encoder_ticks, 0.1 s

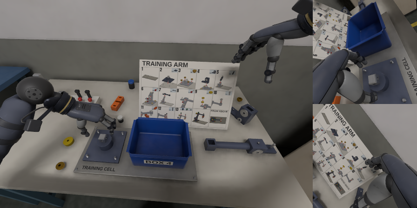R joints 107 63 -70 110 92 -88 29, 491 -260 331, 0 0 -100, 94 34 0, 96, tips 15 -12 123, 21 106 124, 4 106 125, -13 107 122, -28 104 102. L joints 29 54 -14 124 93 -91 -28, 398 222 113, -2 0 -100, -23 97 0, 71, tips 15 -4 124, 23 -90 126, 6 -90 125, -10 -40 66, -22 -40 60. Torso joints 569. Base. Head 2 44. Camera 132 3 524, 71 3 -70, 4 -100 0
3267,2770,1255,3297,3095,1046,2373,96,15,-12,123,21,106,124,4,106,125,-13,107,122,-28,104,102,2377,2666,1894,3455,3107,1011,1730,71,15,-4,124,23,-90,126,6,-90,125,-10,-40,66,-22,-40,60,569,0,0,2048,2072,2552

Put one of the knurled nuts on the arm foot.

3269,2769,1255,3297,3096,1044,2373,96,15,-12,123,21,106,124,4,106,125,-13,107,122,-28,104,102,2278,2732,2010,3493,3138,1034,1751,49,15,-15,124,23,-78,126,6,-78,125,-10,-40,66,-21,-40,60,568,0,0,2048,2072,2552
